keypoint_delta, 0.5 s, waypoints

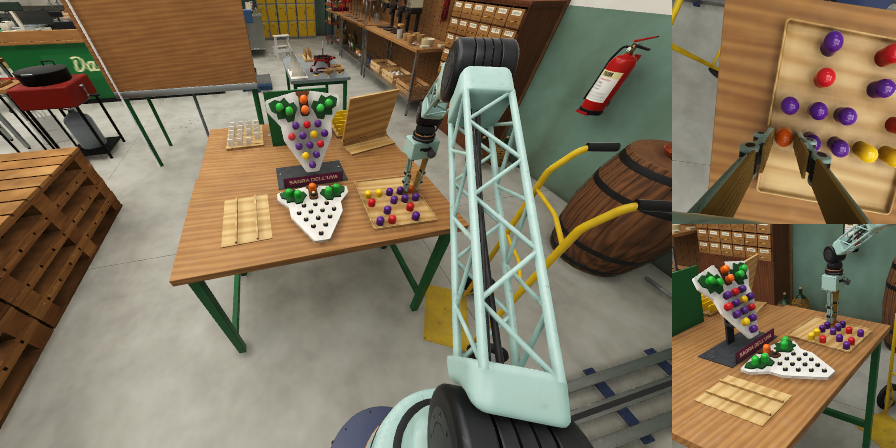R 365 726 1009, 1 100 0, -97 1 -24, 39. Camera 1591, 0 70 71, 100 0 0

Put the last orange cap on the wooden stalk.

R500489500462500490538499509
